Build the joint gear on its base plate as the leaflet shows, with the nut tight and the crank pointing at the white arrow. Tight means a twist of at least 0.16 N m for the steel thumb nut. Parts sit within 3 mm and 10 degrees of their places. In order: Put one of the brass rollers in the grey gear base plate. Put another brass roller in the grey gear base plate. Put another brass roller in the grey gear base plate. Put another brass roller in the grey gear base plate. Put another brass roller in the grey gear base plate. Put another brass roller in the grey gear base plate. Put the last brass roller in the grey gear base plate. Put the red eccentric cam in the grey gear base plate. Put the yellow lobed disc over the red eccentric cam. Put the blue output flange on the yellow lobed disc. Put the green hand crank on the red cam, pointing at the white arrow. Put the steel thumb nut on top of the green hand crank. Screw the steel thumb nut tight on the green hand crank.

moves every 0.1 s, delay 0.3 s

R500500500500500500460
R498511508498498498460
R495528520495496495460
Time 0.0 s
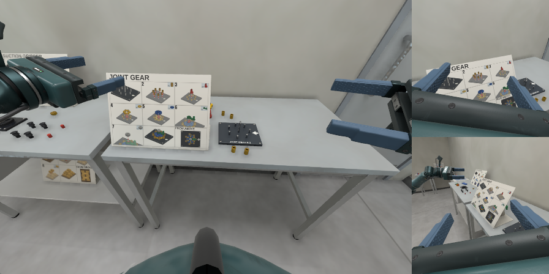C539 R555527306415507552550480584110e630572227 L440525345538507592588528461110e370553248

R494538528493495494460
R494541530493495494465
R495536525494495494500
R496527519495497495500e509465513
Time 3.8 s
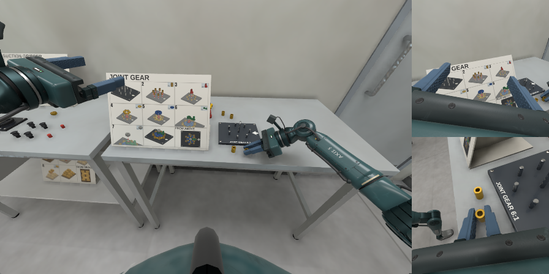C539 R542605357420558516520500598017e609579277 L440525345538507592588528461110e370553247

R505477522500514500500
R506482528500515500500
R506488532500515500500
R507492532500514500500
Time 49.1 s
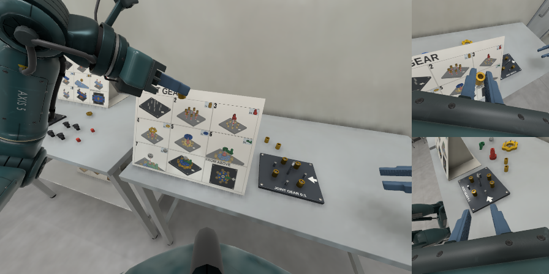C539 R610576303434558548558500581038e631534204 L490531330565557550561500420017e405556298

B492464530
B492465529
B492467528
B493469526
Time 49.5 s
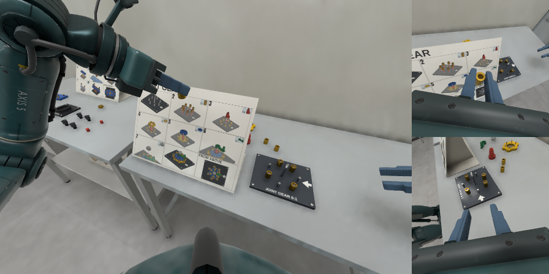C539 R610576303434558548558500581038e631534204 L490531330565557550561500420017e405556299

B494471524
B494473522
B494475521
B495477519
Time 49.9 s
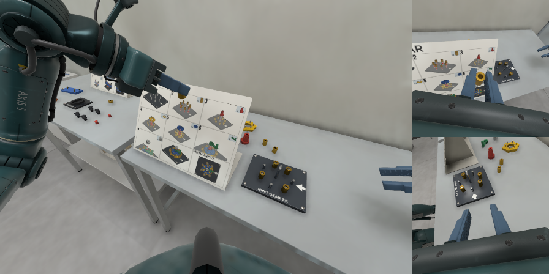C539 R610576303434558548558500581038e631534204 L490531330565557550561500420017e405556299

B495480516
B496484514
B497487511
B497489509
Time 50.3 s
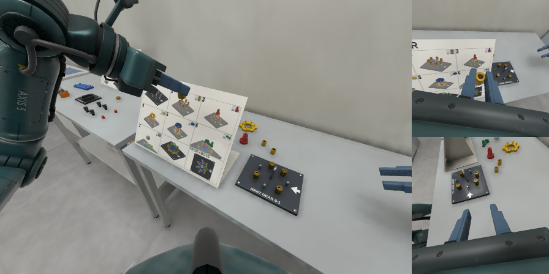C539 R610576303434558548558500581038e631534204 L490531330565557550561500420017e405556299

B498492506
B499496504
hold
hold
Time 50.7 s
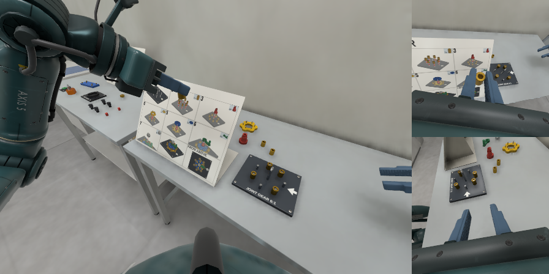C540 R610576303434558548558500581038e631534204 L490531330565557550561500420017e405556298

hold
hold
L518514497500502500500
L535527494500504500500
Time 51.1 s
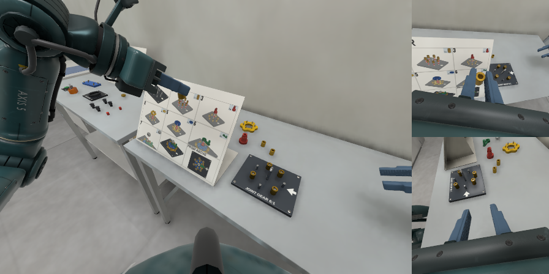C539 R610575303434558548558500581038e631534204 L490531330565557550561500420017e406556299

L542532493500505500500
L541531493500505499500
L541531492500505499500
L541531492501506500500
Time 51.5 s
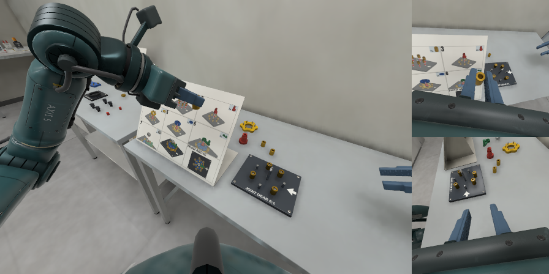C539 R610576303434558548558500581038e631534204 L500538328567557547557500418017e409559300

L541531493501505500500
L540531493500505499500
L540531493500505499500
L541531493500505499500
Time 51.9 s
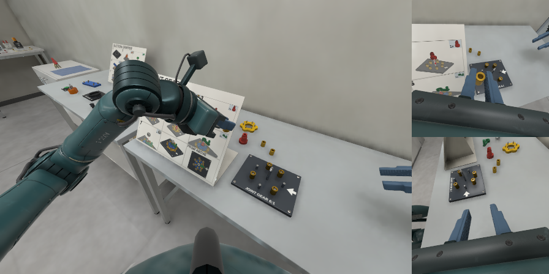C539 R610576303434558548558500581038e631534204 L519553325571557542550501414017e420567302

L541532493500505500500
L540532494500505500500
L540531494500505499500
L540532493500505499500
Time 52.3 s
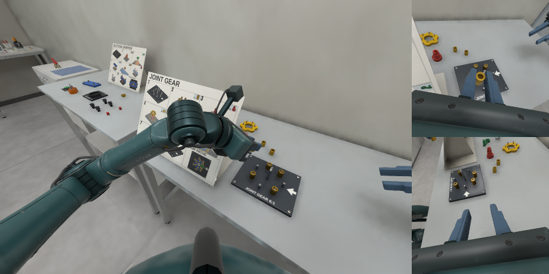C539 R610576303434558548558500581038e631534204 L537567322574556536544500410017e432575301

L539533493500505500500
L536534494500505500500
L527531496500504500500
L517527498500503499500
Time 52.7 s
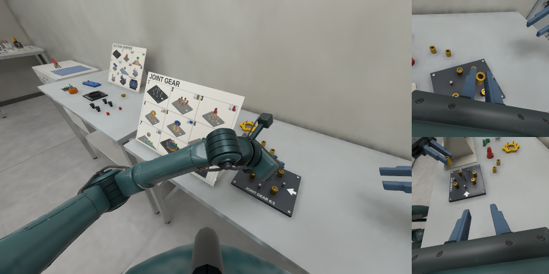C539 R610576303434558548558500581038e631534204 L555581319577556530537500407017e444582299

L508516499
hold
hold
hold
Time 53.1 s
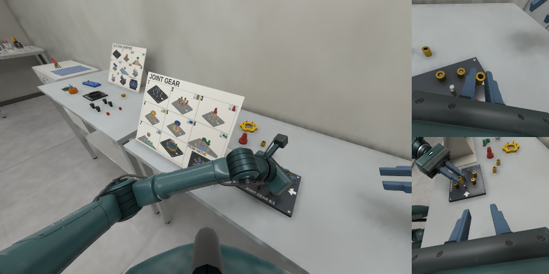C539 R610576303434558548558500581038e631534204 L566594317579556526531500405017e451586295

hold
L500500501
L500502502
L500504503
L500505502
L500506500
L499506500
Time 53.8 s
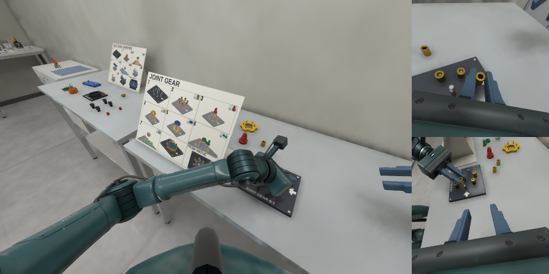C539 R610576303434558548558500581038e631534204 L566594317579556526531500405017e452587295

L499505500
L500505500
L500506500
L500506500
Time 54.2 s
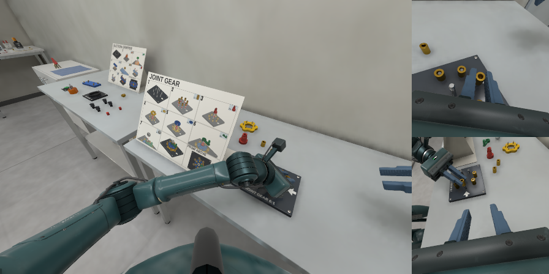C539 R610576303434558548558500581038e631534204 L566597318579556526531500405017e451588294

L500506500
L500505500
L500505500
L499506500
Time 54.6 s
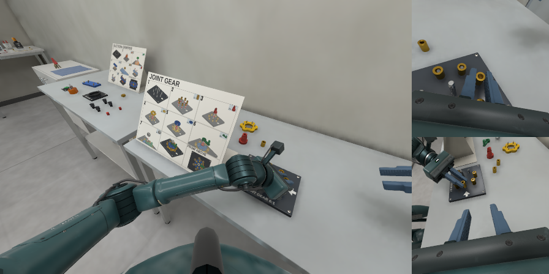C539 R610576303434558548558500581038e631534204 L566600317579555526531500405017e451589293

L499506500
L499505500
hold
L499501500500500501500
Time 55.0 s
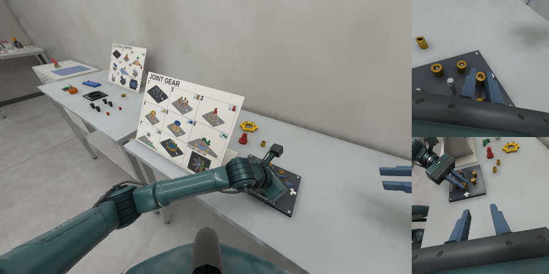C539 R610576303434558548558500581038e631534204 L566602317579555526531500405017e450590293

hold
hold
R500500500500500500503 L499500500500500500515
hold
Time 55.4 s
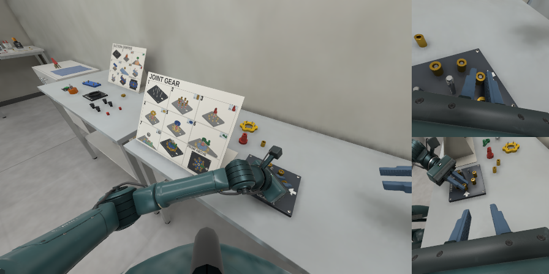C539 R610576303434558548558500581038e631534204 L566603317579556526531500405017e450590292

L500500500
hold
R497501504
R487507517
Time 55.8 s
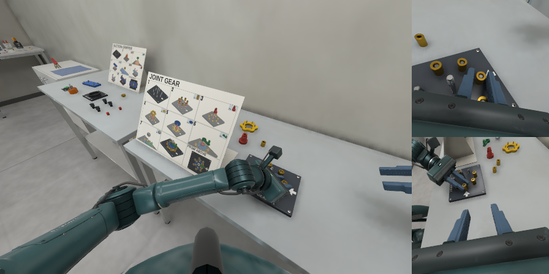C539 R610576303434558548558500581041e631534204 L566603317579556526531500405028e450590292

R477513530
R473515535499499499500
R472515535 L499495500
R472514535 L496476499500499500500
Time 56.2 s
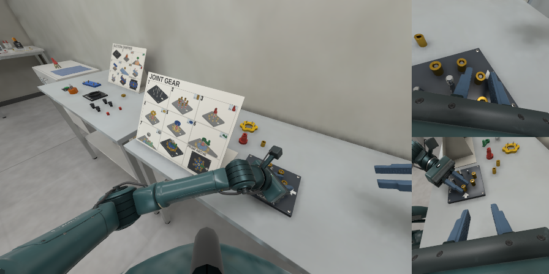C539 R608577306434558548558500581041e633534207 L566603318579556526531500405032e450590293

R473514535500500499500 L493458498500498501500
R473515535 L488452496499497501500
R473515535 L483454495499496501500
R473515535500499499500 L477457496500496501500
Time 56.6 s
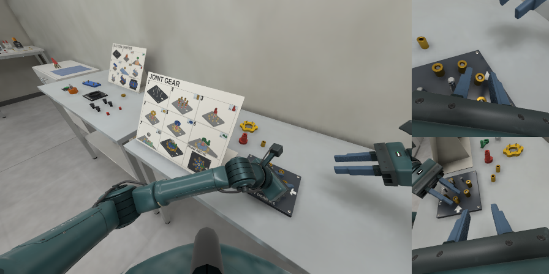C539 R596583322433559546557501582041e636537223 L565599317579556526532500405032e450589293

R474514535 L471459498500497501500
R473515536 L466463500499497501500
R474515534 L461468502499497501500
R479514527500500499500e489506534 L457475505500497501500
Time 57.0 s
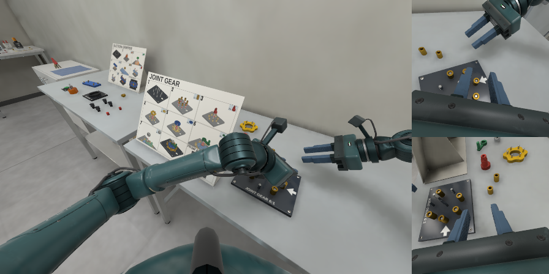C539 R584590338434560545556500583041e636542242 L558578315576557530537500407032e449582299

R485512520 L455480507500497501500
R492506511 L453485509499497501500
R498503502500500500500 L451489511499497501500
L450493512500497501500
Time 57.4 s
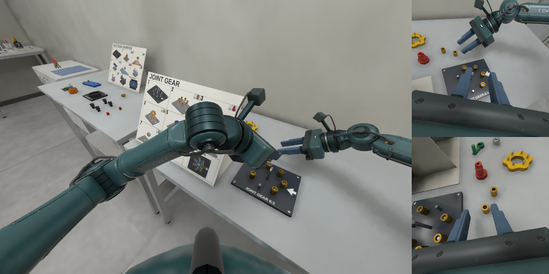C539 R573597352434560544556500583041e632547258 L541563316574558534541500409032e439576302

L450497513500497500500
L450500514500497500500
L450502514500497500500
L451503513500497500500
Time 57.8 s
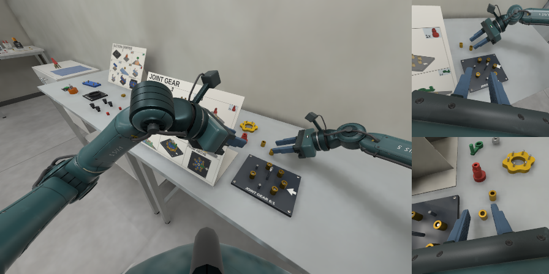C539 R571598355434560545556500583041e631547262 L519558320572559537545500411032e422573300

L451504512500496500500
L450504512500495500500
L450504511500494500500
L449504509500492500500
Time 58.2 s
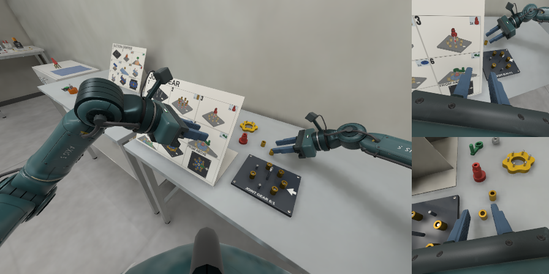C539 R571598355434560545556500583041e631547262 L497558326571558540549500413032e402574289

L449504506500491500500
L451503503500490500500
L455504500500489500500
L465507498500488500500e480487461
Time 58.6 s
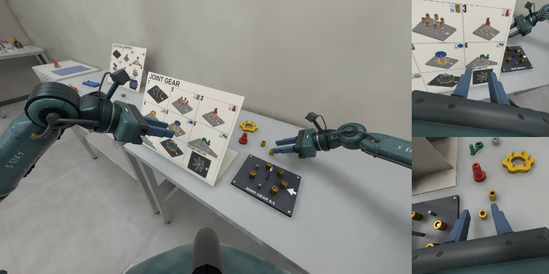C539 R571598355434560545556500583041e631547262 L475560331567558547557500418032e386572273

L477508497501490500500
L489505499500495500500
L497502500500498500500
hold
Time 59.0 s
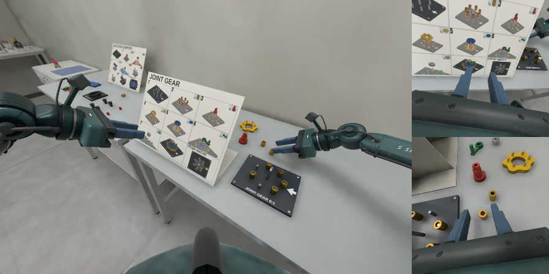C539 R571598355434560545556500583041e631547262 L455562331558558557570500429032e375566254

hold
R498507503
R496515505
R495517505
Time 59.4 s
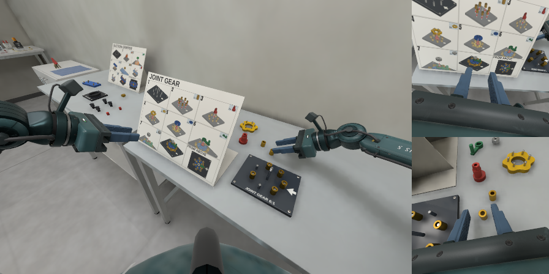C539 R571598355434560545556500583041e631547262 L452563331555557561574500432032e373564250

R496513503
R498507501
hold
hold
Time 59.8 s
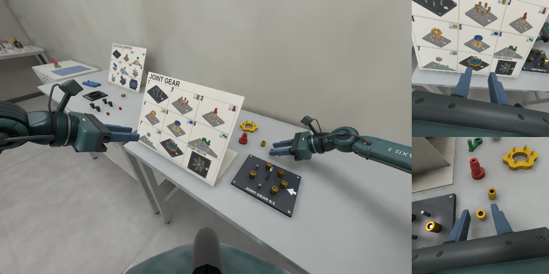C539 R569603357434560544556500583041e629550264 L452563331555557561574500432032e373564250

R500500500500500500460
hold
hold
hold
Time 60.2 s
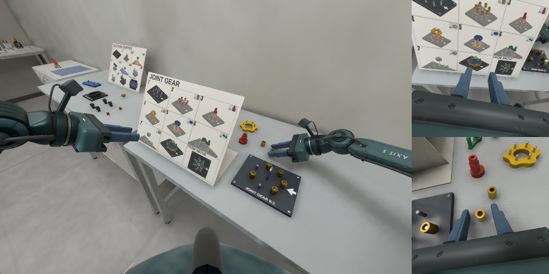C539 R569605357434560545556500583041e629551265 L452563331555557560574500432032e373564250

hold
hold
R498497499500499500500
R492486492500492500500
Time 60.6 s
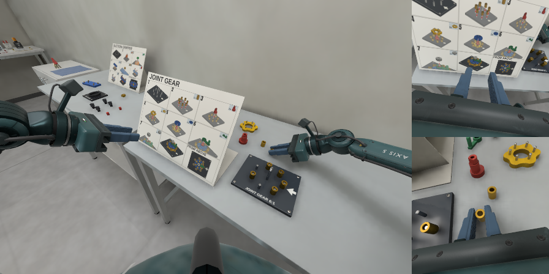C539 R569605357434560545556500583017e629551265 L452563331555557560574500432032e373564250

R484476484500486500500
R477478477500483500500
R472486472500482500500
R470492470500482500500
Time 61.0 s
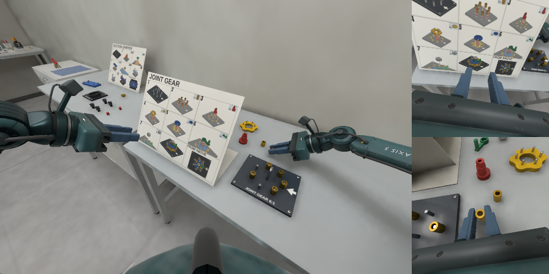C539 R566601355430560539549500587017e629550265 L452563331555557560574500432032e373564250

R471495470500483501500
R475498474499485501500
R481501480499488500500
R489501489
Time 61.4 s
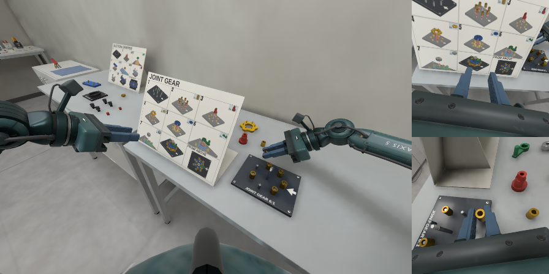C539 R554595342423560520524499597017e629549265 L452563331555557560574500432032e373564250

R497500496500498500500
hold
R500500501
hold
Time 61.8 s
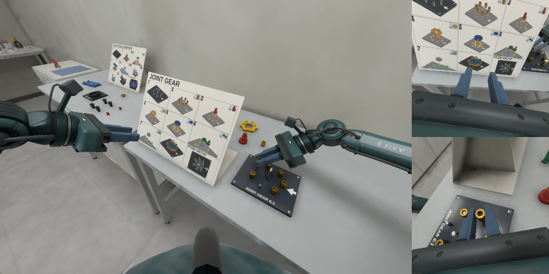C539 R547595335421560508510500599017e628549267 L452563331555557560574500432032e373564250

R500501500
R500503499
R499509499
R499515500
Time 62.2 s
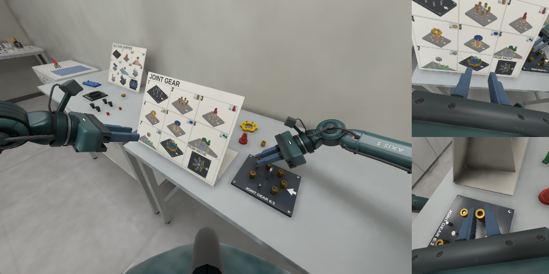C539 R547596335421560508510500600017e628549267 L452563331555557560574500432032e373564250

R500516500
R500512500
R500506500
hold
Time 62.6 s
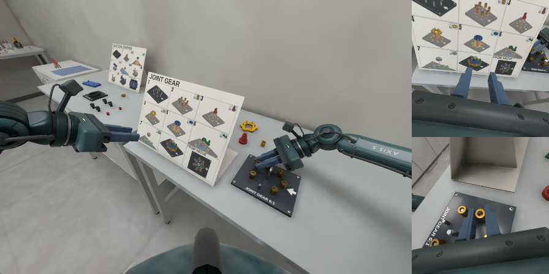C539 R547600335421560508510500600017e628551267 L452563331555557560574500432032e373564250

hold
R500501500500500500517
hold
hold
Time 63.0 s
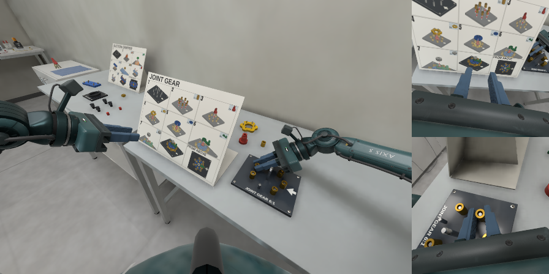C539 R547602335421560508510500600017e627552268 L452563331555557561574500432032e373564250

hold
R502491502500503500500e503492497
R506476504500509500500
R512473513500513500500
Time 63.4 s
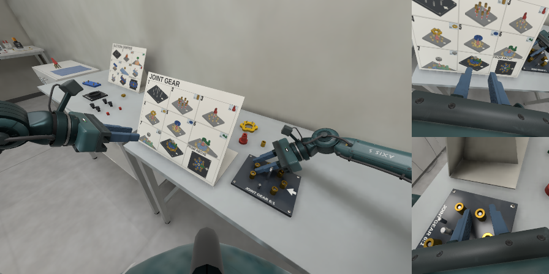C539 R547603335420560508510500600034e627552268 L452563331555557560574500432032e373564250

R519485528500514500500
R522496539500514501500
R522499542500513501500
R522500542501513500500
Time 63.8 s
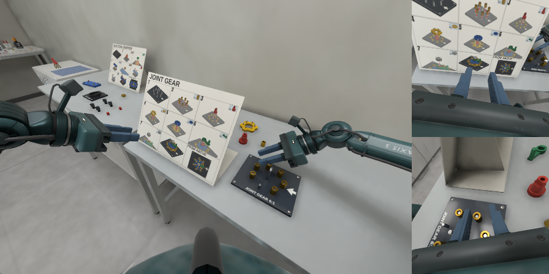C539 R551594339422560519524500597034e630548265 L452563331555557561574500432032e373564251

R521502542501514500500
R518507536500513500500
R514513526500511500500
R509512515501507500500
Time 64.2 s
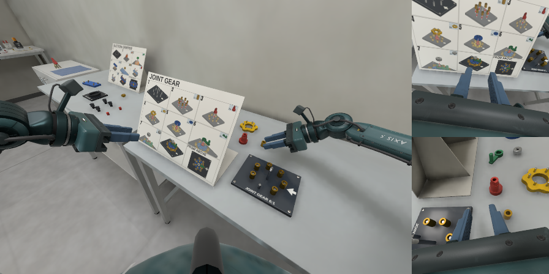C539 R561594358427559535543500590034e627549269 L452563331555557560574500432032e373564250

R504506506501503500500
hold
hold
R497508502
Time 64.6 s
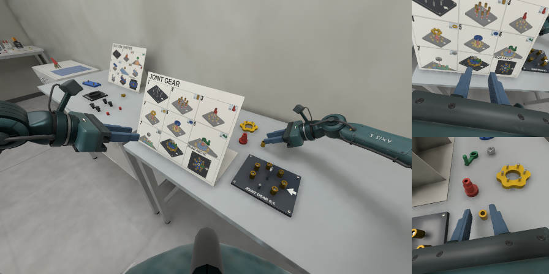C539 R566598368432559545555500583034e625551273 L452563331555557560574500432032e373564250

R494515504e495503507
R493516504
R495512503
R498508501
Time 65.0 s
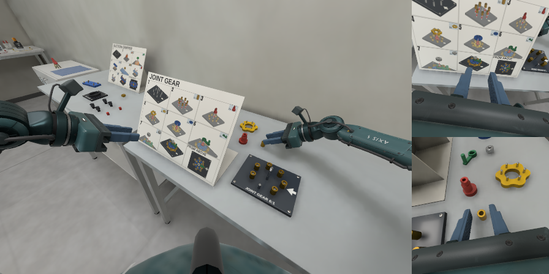C539 R565601368433559545556500583034e624552273 L452563331555557561574500432032e373564251

hold
hold
hold
R500500500500500500466
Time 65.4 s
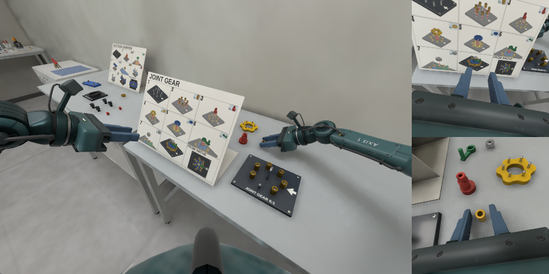C539 R564605369433559545556500583034e622553276 L452563331555557560574500432032e373564250

hold
hold
hold
hold
hold
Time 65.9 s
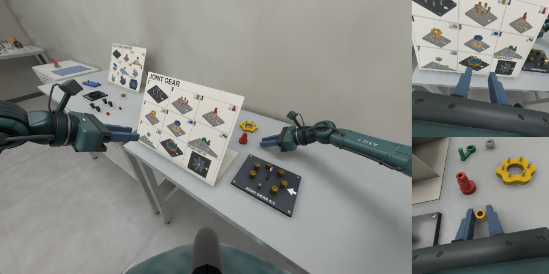C539 R564605369433559545556500583019e622553276 L452563331555557560574500432032e373564250

R498492494
R494477484
R490470473
R487474465500499500500
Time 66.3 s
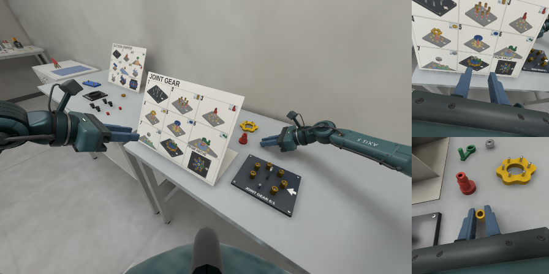C539 R563605369433559545556500583017e622553276 L452563331555557560574500432032e373564250

R485482460
R484485458
R484486457500499500500
R484487458500498500500
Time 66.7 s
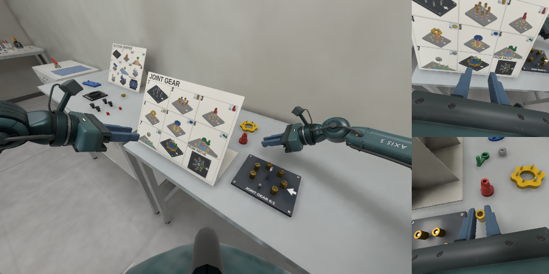C539 R559594356433559545555500583017e628547268 L452563331556557560574500432032e373564250

R484488458
R484489457
R485496458
R485508461499499501500
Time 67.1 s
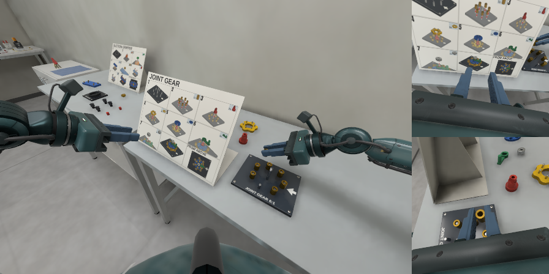C539 R551588337432559544554499584017e633543256 L452563331556557560574500432032e373564250

R488518469
R493524482500499500500
R497521493500499500500
R499510498
